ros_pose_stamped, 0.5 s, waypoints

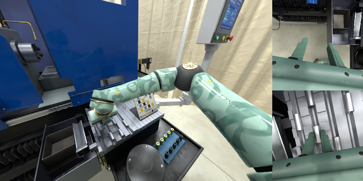R 610 -12 179, 46 10 -88, 21 -98 0, 17. L 410 338 378, 50 0 -87, 0 -100 0, 50. Base. Head -23 29. Camera 232 -35 543, 81 -34 -48, -39 -92 0
right_pose: {position: {x: 0.6097, y: -0.0121, z: 0.1788}, orientation: {x: -0.965, y: -0.102, z: -0.240, w: 0.025}}
right_gripper: {position: 0.0169}
left_pose: {position: {x: 0.4101, y: 0.3380, z: 0.3783}, orientation: {x: -0.966, y: 0.000, z: -0.259, w: 0.002}}
left_gripper: {position: 0.0500}
base: {forward: 0.0000, left: 0.0000, turn_left: 0.000}
head: {pan: -0.399, tilt: 0.499}

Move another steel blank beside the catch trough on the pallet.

right_pose: {position: {x: 0.6232, y: -0.0037, z: 0.2064}, orientation: {x: -0.965, y: -0.102, z: -0.241, w: 0.025}}
right_gripper: {position: 0.0000}
left_pose: {position: {x: 0.4100, y: 0.3378, z: 0.3784}, orientation: {x: -0.966, y: 0.000, z: -0.259, w: 0.002}}
base: {forward: 0.0000, left: 0.0001, turn_left: 0.000}
